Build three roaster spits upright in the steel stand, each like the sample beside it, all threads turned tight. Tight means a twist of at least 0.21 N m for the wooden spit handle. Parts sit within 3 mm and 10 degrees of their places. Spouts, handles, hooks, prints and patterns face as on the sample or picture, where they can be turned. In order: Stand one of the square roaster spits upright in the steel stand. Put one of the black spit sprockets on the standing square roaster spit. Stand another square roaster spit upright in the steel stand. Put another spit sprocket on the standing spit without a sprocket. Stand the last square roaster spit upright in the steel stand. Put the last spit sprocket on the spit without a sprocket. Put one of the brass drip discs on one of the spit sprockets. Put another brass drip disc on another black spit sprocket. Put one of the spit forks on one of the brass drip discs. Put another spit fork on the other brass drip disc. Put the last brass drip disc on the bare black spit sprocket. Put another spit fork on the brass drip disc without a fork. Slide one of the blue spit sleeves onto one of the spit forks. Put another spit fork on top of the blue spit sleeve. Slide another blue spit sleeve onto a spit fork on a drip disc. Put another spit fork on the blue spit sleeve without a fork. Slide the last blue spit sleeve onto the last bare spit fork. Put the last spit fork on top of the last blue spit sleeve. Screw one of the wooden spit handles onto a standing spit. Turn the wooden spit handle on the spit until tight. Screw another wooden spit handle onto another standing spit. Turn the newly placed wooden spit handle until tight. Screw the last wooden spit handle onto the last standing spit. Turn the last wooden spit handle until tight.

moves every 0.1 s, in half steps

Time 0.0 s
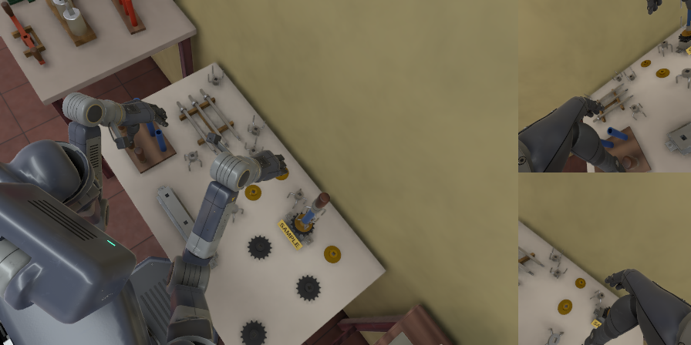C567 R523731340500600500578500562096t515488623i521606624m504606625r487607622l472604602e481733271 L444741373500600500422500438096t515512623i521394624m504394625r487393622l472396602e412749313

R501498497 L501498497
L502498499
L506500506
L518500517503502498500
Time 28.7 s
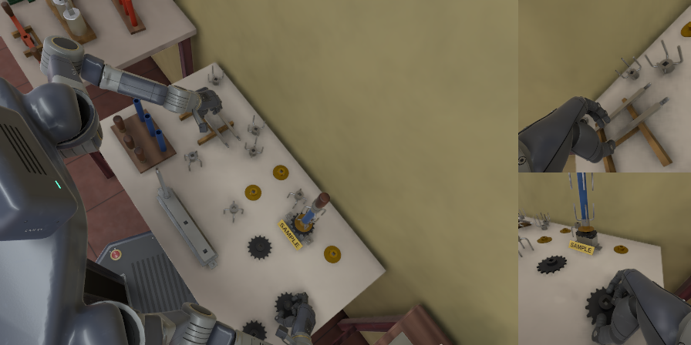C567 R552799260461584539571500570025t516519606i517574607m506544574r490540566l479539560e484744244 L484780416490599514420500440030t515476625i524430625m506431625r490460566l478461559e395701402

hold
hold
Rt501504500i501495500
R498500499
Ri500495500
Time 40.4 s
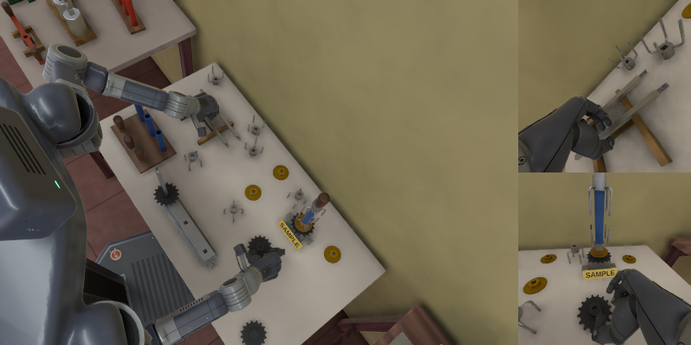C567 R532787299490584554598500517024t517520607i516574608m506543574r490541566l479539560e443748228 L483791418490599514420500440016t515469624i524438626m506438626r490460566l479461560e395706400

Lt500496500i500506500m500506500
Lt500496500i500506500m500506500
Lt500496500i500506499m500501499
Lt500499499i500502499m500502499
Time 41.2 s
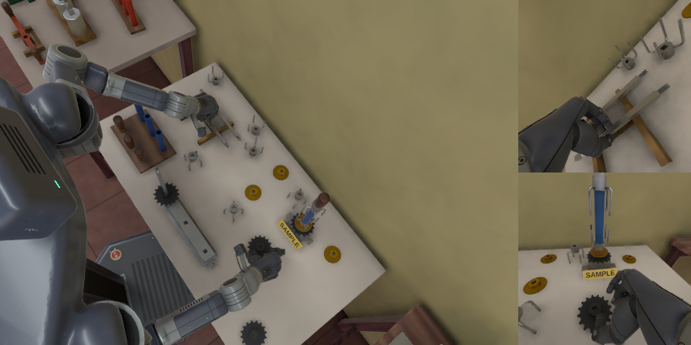C567 R532787299490584554598500517024t517520607i516574608m506543574r490541566l479539560e443748228 L483791418490599514420500440005t515465624i523444625m506444625r490460563l479461557e395706400

Lr500500497l501499497
hold
Lr500500497l500500498
Lr500499497l500500498
L500488497
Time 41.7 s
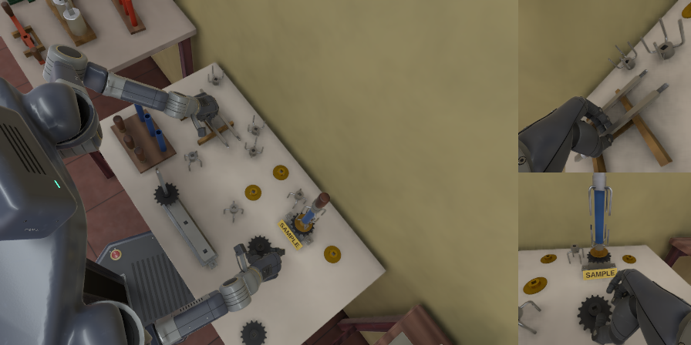C567 R532787299490584554598500517024t517520607i516574608m506543574r490541566l479539560e443748228 L483791418490599514420500440005t515464624i523444625m506444625r490460559l479460554e395706400

L500468497
L502448491496502502500r500499498l500499498
L503434480489508501500
L506432467483514502500e506424528
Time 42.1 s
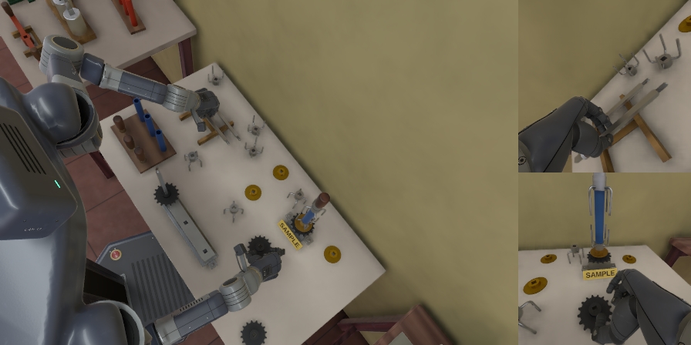C567 R532787299490584554598500517024t517520607i516574608m506543574r490541566l479539560e443748228 L483781416490599510418497443005t515464624i523444625m506444625r490458557l478459551e394699403

L508440458479516504500i499508497r499499499l500499499e513418528
L510448452475518503500
L511454450473518505500
L511456450472518506500
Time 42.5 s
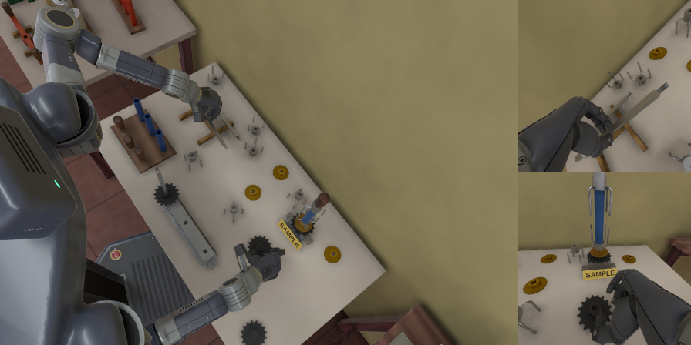C567 R532788299490584554598500517024t517520607i516574608m506543574r490541566l479539560e443748228 L485770405487599494412486456005t515464624i524444625m506444625r490458556l478458551e398682408

L510460449471520505500
L511464447470520502500
L512466446469520504500
L512466443469520506500
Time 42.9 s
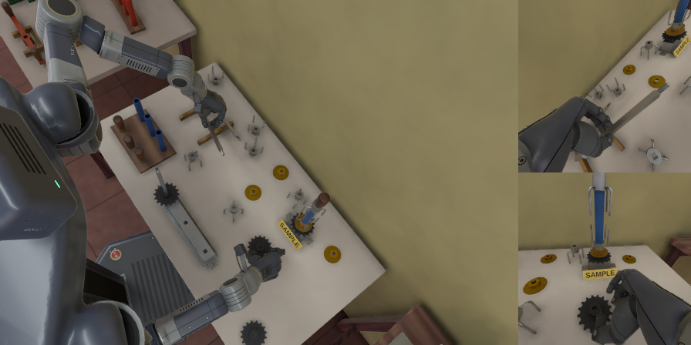C567 R532787299490584554598500517024t517520607i516574608m506543574r490541566l479539560e443748228 L488762394481595475407475474005t515464624i524444625m506444625r490457556l478458551e402675409

L509468441469522504500
L506472441469522504500
L506476441469522504500e516528502
L503480441469522504500e526528503
